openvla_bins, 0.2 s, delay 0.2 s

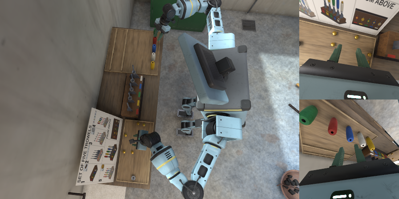R 55 -459 1310, -34 53 78, 64 73 -23, 32. L -93 259 1124, -51 21 83, 11 -95 30, 45. Base. Camera 1282, 2 -31 -95

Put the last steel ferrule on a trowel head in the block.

128 128 128 128 128 128 75 126 167 124 128 128 128 104 128 128 128
